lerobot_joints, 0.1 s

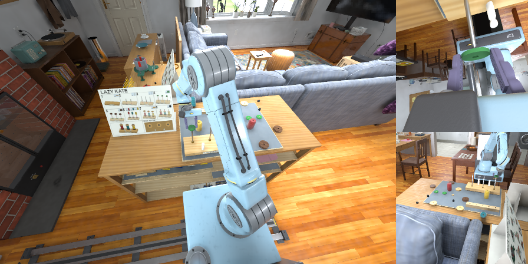R joints -19 36 -5 98 -17 92 -16, 468 145 190, -53 0 -85, -3 -100 2, 39. Torso joints 536. Base. Head -10 52. Camera 13 171 716, 61 -11 -79, -17 -98 0
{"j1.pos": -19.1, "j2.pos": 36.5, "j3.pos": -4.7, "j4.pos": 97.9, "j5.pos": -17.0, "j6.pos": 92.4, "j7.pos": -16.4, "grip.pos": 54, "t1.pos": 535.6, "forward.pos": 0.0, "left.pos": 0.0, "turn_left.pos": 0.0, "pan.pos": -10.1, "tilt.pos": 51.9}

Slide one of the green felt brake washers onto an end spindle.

{"j1.pos": -19.2, "j2.pos": 37.2, "j3.pos": -4.7, "j4.pos": 98.8, "j5.pos": -16.2, "j6.pos": 90.7, "j7.pos": -15.7, "grip.pos": 41, "t1.pos": 535.6, "forward.pos": 0.0, "left.pos": 0.3, "turn_left.pos": 0.0, "pan.pos": -10.1, "tilt.pos": 51.9}
